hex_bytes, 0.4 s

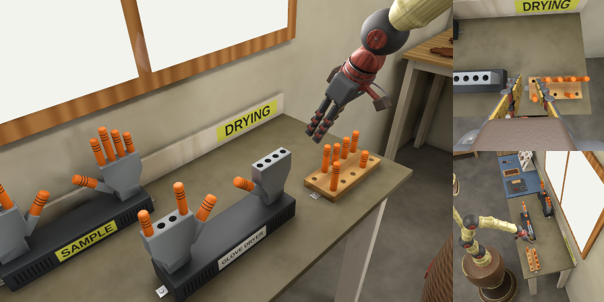R 204 441 698, -27 92 30, 77 1 64, 32. Base. Camera 651, -4 57 82, 100 8 0

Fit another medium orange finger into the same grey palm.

77FC5D9BC800800800C25800800800
